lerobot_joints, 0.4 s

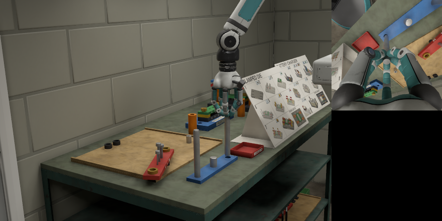R joints -39 31 116 0 32 39, 429 302 181, 1 0 -100, 100 0 1, 14, tips 0 -13 146, 13 -4 146, 9 12 146, -10 13 146, -14 -5 146. Torso joints 863. Base. Camera -250 1588 544, 58 -78 -23, -81 -59 -4
{"j1.pos": -39.3, "j2.pos": 31.4, "j3.pos": 115.5, "j4.pos": -0.5, "j5.pos": 32.3, "j6.pos": 39.5, "grip.pos": 9, "thumb_x.pos": 0.0, "thumb_y.pos": -13.4, "thumb_z.pos": 146.0, "index_x.pos": 12.6, "index_y.pos": -4.0, "index_z.pos": 145.8, "middle_x.pos": 8.9, "middle_y.pos": 11.9, "middle_z.pos": 145.5, "ring_x.pos": -9.6, "ring_y.pos": 13.3, "ring_z.pos": 146.2, "little_x.pos": -14.4, "little_y.pos": -5.1, "little_z.pos": 145.8, "t1.pos": 863.1, "forward.pos": 0.0, "left.pos": 0.0, "turn_left.pos": 0.0}

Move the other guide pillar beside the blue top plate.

{"j1.pos": -39.1, "j2.pos": 31.1, "j3.pos": 115.9, "j4.pos": -0.5, "j5.pos": 32.2, "j6.pos": 39.3, "grip.pos": 0, "thumb_x.pos": 0.0, "thumb_y.pos": 6.0, "thumb_z.pos": 133.6, "index_x.pos": -12.7, "index_y.pos": 3.0, "index_z.pos": 127.5, "middle_x.pos": -6.8, "middle_y.pos": -8.8, "middle_z.pos": 128.2, "ring_x.pos": 5.5, "ring_y.pos": -12.1, "ring_z.pos": 125.7, "little_x.pos": 11.6, "little_y.pos": 4.9, "little_z.pos": 125.8, "t1.pos": 863.2, "forward.pos": -0.1, "left.pos": 0.0, "turn_left.pos": 0.0}
